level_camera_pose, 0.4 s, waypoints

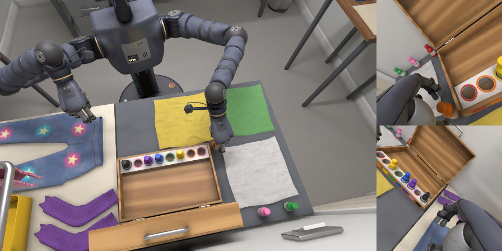R -365 660 359, 0 100 0, 36 0 -93, 38, tips 15 20 125, 24 73 125, 6 73 125, -10 40 66, -22 39 59. L 100 788 288, 0 100 0, -28 0 96, 44, tips 15 -17 124, 24 -76 125, 7 -77 125, -10 -40 66, -22 -39 60. Base. Camera 863, -1 91 42, 100 1 0
R409665340500600500536500407038t500500500i500500500m500500500r500500500l500500500 L525697322500600500472500596044t500500500i500500500m500500500r500500500l500500500 B500500500

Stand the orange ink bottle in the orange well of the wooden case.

L525698322500600500472500596039t500496500i500504500m500504500l501500499
